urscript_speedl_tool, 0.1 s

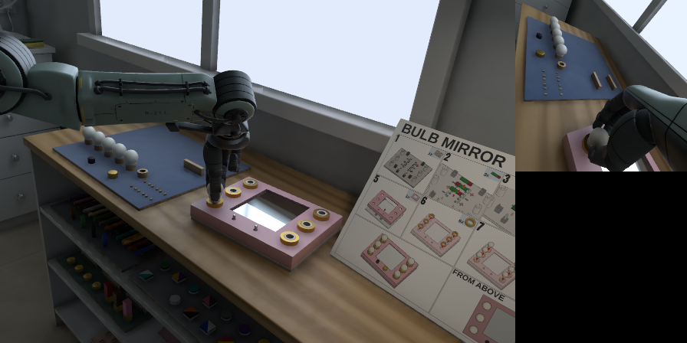R -51 419 796, -1 100 -1, -5 1 100, 26, tips 19 32 149, 31 77 150, 8 77 150, -13 51 68. Base. Camera 498, 4 43 90, 100 -9 0

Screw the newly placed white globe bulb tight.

speedl(in_tool([-0.005, 0.005, 0.001, -0.02, 0.01, 1.35]), a=5)
rq_move(230)
set_thumb([0.000, 0.000, 0.000])
set_index([0.000, 0.000, 0.000])
set_middle([0.000, 0.000, 0.000])
set_ring([0.000, 0.000, 0.000])
set_base([0.000, 0.000, 0.00])
